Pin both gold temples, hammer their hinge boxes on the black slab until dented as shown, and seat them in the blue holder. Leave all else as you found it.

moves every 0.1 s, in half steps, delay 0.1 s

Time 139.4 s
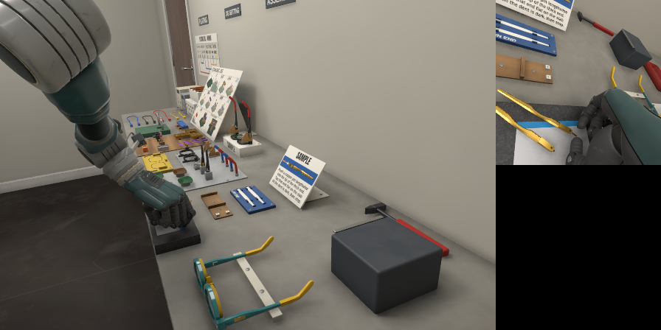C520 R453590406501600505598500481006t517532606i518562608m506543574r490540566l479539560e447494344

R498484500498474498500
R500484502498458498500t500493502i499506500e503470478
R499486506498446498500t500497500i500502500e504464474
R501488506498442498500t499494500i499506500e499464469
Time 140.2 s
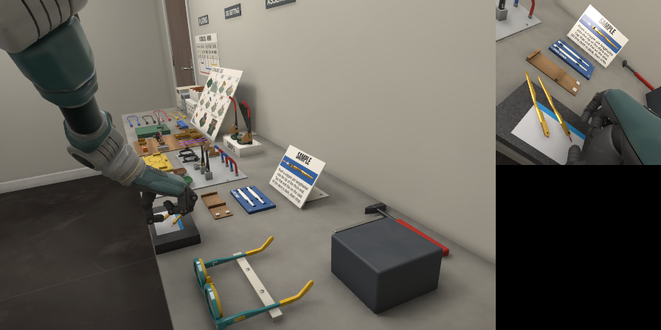C520 R454586407501600503586497550020t516523607i517571608m506543574r490540566l479539560e447482335

R499500506501440496500
R499500506503440496500
R499500506503440496500
R499502508502440498500
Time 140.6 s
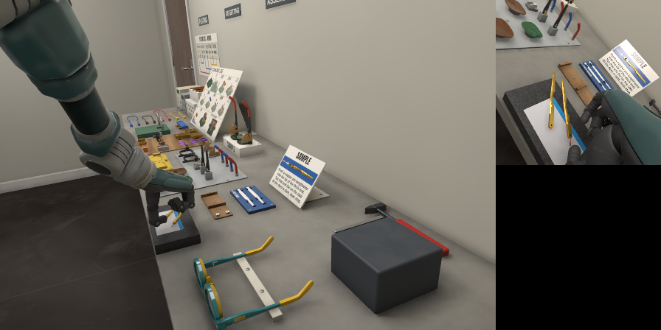C520 R454586408502600505557495582020t516523607i517572608m506543574r490540566l479539560e446478331

R501504508502442498500
R501504506502452498500
R499504504502464498500
R495502503500480500500
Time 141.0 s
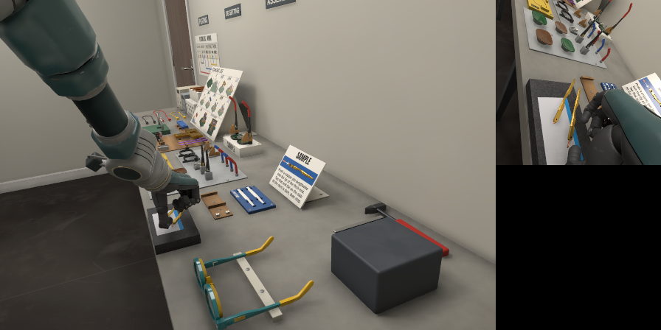C520 R455588409502600506524493597020t516523607i517572608m506543574r490540566l479539560e446478331

R498498502500492500500
R497496504
hold
hold
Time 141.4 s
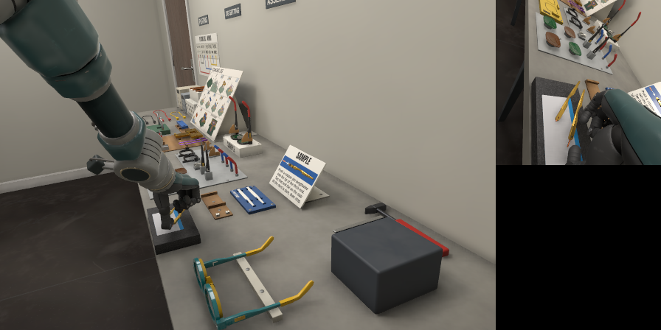C520 R455588409501600507521493598020t516523607i517572608m506543574r490540566l479539560e446478331

hold
hold
R495498503
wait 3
R498500502
R498504502
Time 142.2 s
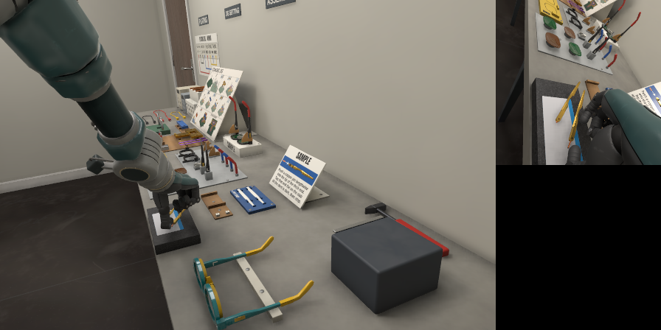C520 R454588410501600507521493598020t516523607i517572608m506543574r490540566l479539560e446478331

R496506501
R496508501
R498508502
R498506502
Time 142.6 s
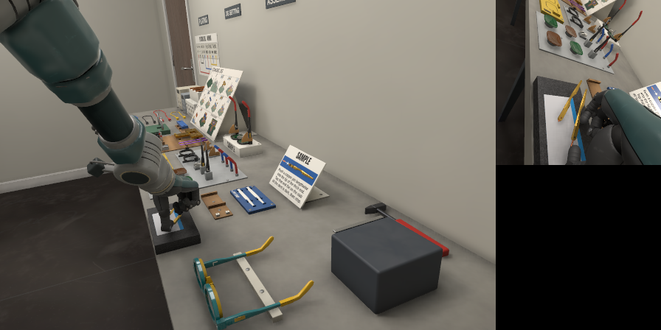C520 R454590410501600506521493598020t516523607i517572608m506543574r490540566l479539560e445480331

R498504502
hold
hold
hold
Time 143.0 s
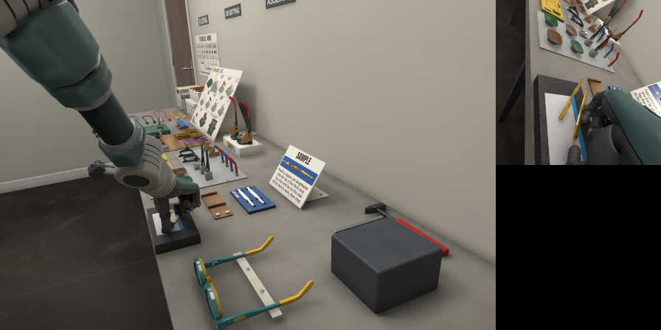C520 R454590410501600507521493598020t516523607i517571608m506543574r490540566l479539560e445481331

Rt500503499i500497500
Rt501509499i501492500
Rt501504500i500499500
Rt500502499i500498499m500500498r500500499l500500499
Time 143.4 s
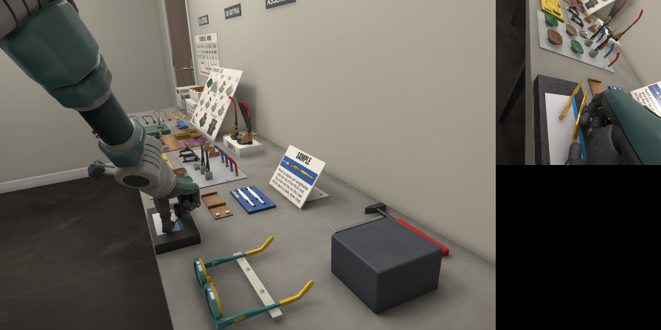C520 R454591410501600507521493598012t517528606i517567607m506543574r490540566l479539560e445481331

Rt501503498i501496498m501500497r500500497l500500497
Rt501505498i501495498m501500497l501500497
Rt501505499i501495499m500500497r500500497l501501497
Rt500504500i500496500m500500497r500500497l501501497
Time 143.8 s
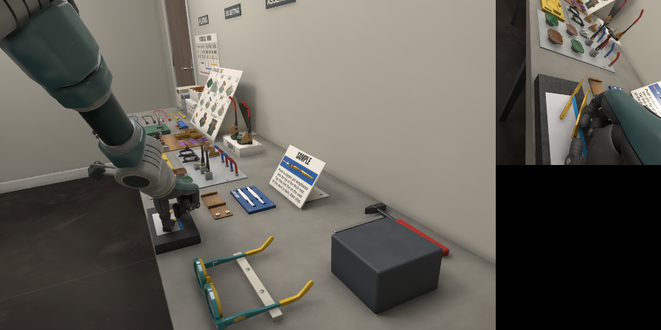C520 R454591410501600506521493598007t518531605i518564606m507543571r490540563l479539556e445481331

Rt500504499m500500497r500500497
Rt501505499i501495499m500500497r500500497l500500498
Rt500506498i501494498m500500497r500501497l500500498
Rm500500497l500500498
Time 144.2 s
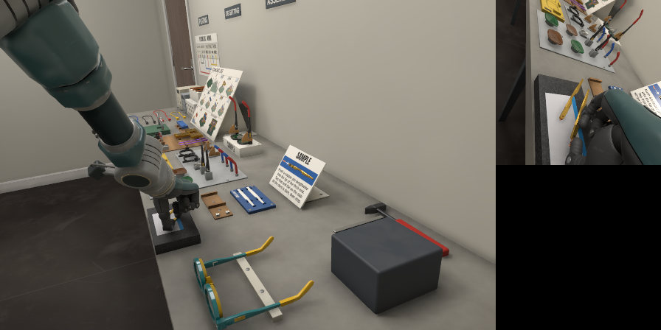C520 R454591410501600507521493598007t518532606i518563607m506543567r490540559l479540553e445481331

Ri501493498m500500497r500501498l500501498
Rt500508497i501492497m500501498
R498502502t501511495i502489495r500501499l500501499
Ri502489494m500501499l500501499
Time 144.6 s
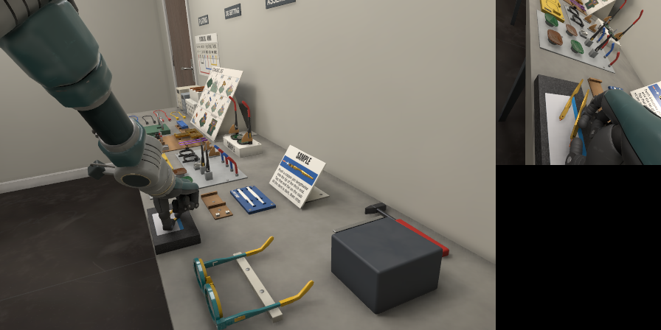C520 R454590410501600507521493598007t518532606i518563607m506544564r490541557l478541551e445481331

Rt501512494i502488494r499501499
Rt501509496i502491496
Rt500503499i500497499r501500500
R498500502t500499500i500501500m500500501r501499501l500499501
Rt500498500
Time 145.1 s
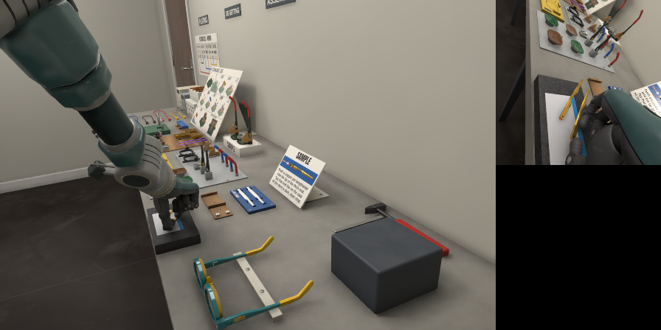C520 R454591410501600507521493598007t518532606i518563607m506545563r491541557l478541551e445481331

Rt500497500i500502500
Rt500497500i500504500
Rt499493502i499507501m500499501r500500501l501500501
Rt499492502i499507501m500499505r499499504l501498502
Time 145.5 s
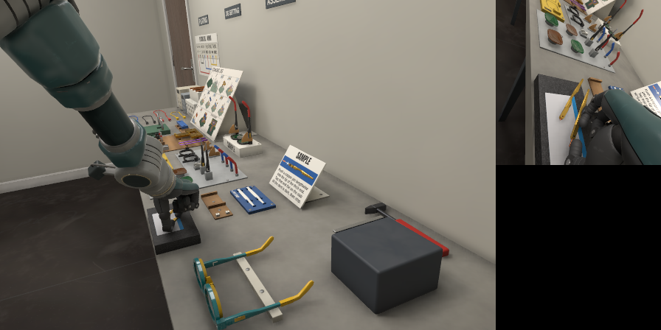C520 R454591410501600507521493598013t518528606i518567607m506544564r491541558l478540552e445481331

Rt499493501i499506501m500500506l501499505
Ri499504501m500500506r499500506
Rt500497500m500500505l500499503
R496498501t500499500l500500502
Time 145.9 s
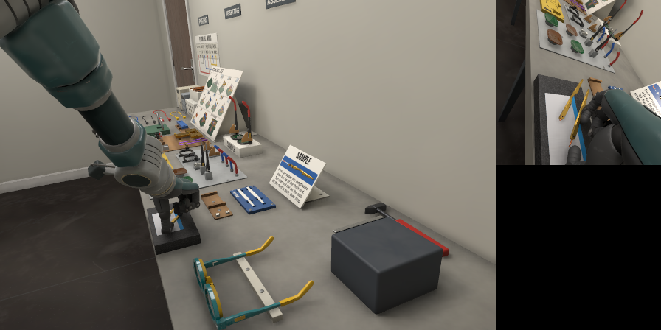C520 R454591410501600507521493598022t517521606i517572607m506544572r490540564l479539557e445481331

R496494501t500501500m500500502r500500502l500500502
R498486502t500503500
R498480502i500498500l500500501
R498474502
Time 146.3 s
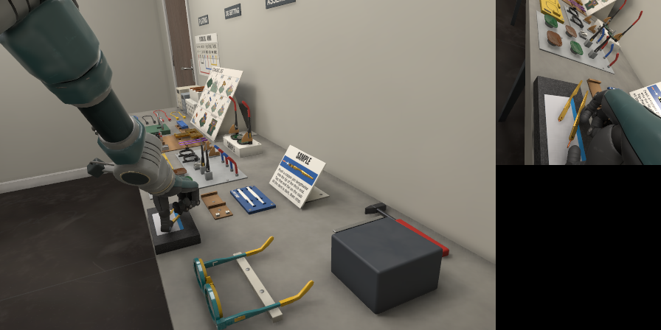C520 R454588410501600507521493598020t517523606i516573608m506544574r490540566l479539559e446479331

R498474500i500498500
R498482500
hold
hold
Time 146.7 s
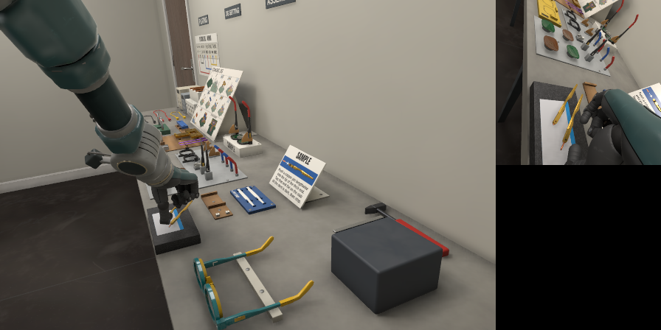C520 R454585410501600507521493598019t517524606i517571608m506544574r490540566l478539559e446476331

hold
R494506501500504498500t500498500i500501500
R490512500498508498500e501508504
R488516498498508500500e503510509
R494516501500506500500
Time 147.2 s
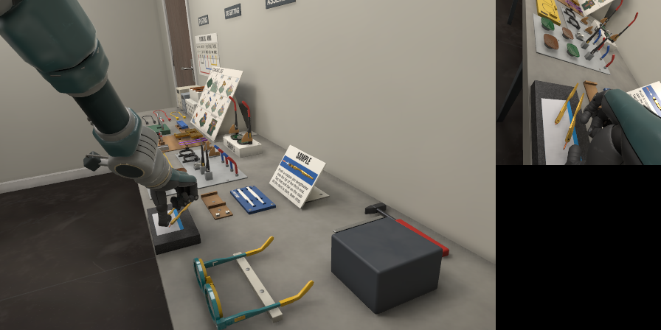C520 R453587410502600506524494597021t517522606i517572608m506544574r490540566l478539559e446477332

R496514499
R496508499
R498502502
hold
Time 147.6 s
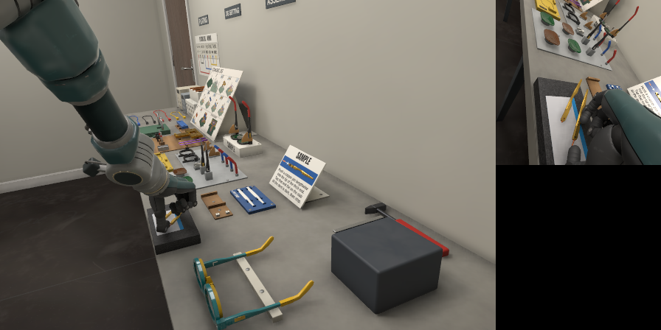C520 R453590409502600506526494596021t517522606i517572608m506544574r490540566l478539559e446479332

hold
hold
R498500500
R498502500
R498504502
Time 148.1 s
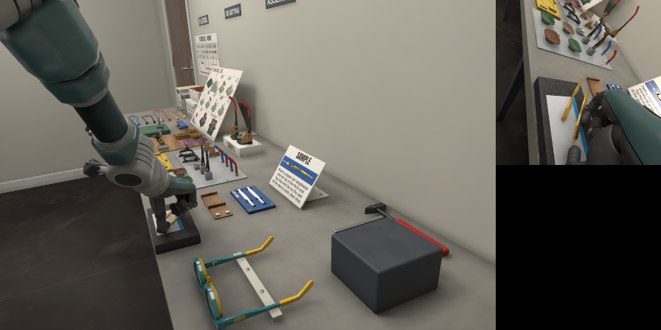C520 R453590409502600506526494596021t517522606i517572608m506544574r490540566l478539559e446479332

R497504504
R496502501i500501500
hold
hold
Ri500502501
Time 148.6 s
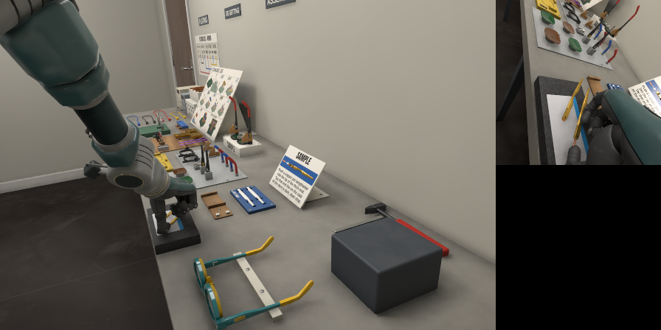C520 R453591409502600506526493596021t517522606i517571607m506544574r490540566l478539559e446480332

hold
hold
Ri499501501
Rt501503500i500498501
Rt501509500i501492501
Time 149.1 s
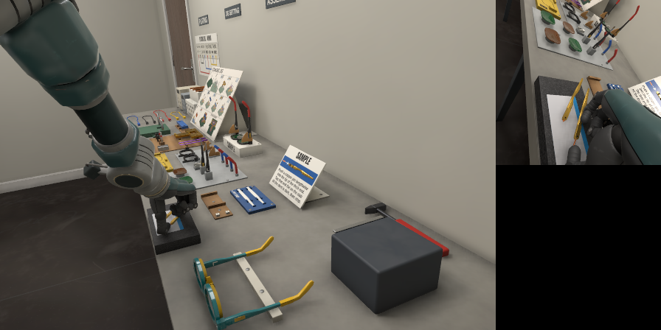C520 R453591409502600506526493596021t517522606i517572607m506544574r490540566l478539559e446480332

Rt500506500i500498500
Rt500502499i500498499m500500499r500500499
Rt500503498i500497498m500500497r500500497l501501498
Rt500504498i501495499l501501497
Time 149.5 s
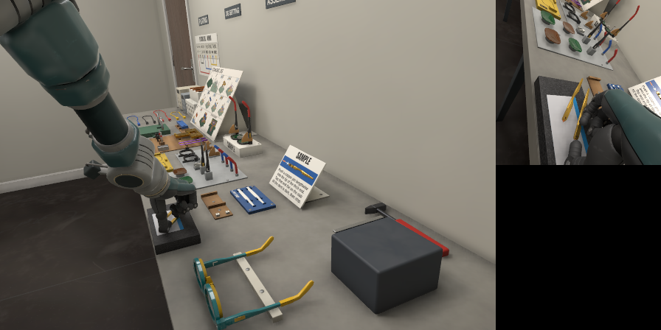C520 R453591409502600506526493596012t517528606i517567606m506544573r490540565l478539559e446480332

Rt500504498i500495499m500500497r500500497
Rt501504499i501495499m500500497r500500497l501500498
Rt501505499m500500497r500500497l500500498
Ri501495499m500500497r500500497l500500498
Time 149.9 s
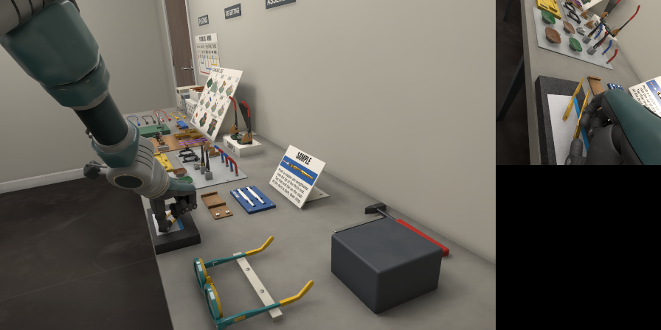C520 R453591409502600506526494596009t518531605i518565606m506544569r490540561l479540555e446480332

Rt500506498i501494498m500500497r500501497l500500498
Ri501494498m500500497r500501497l500501498
Rm500500497l500501498
Rm500501498r500501498l500501498
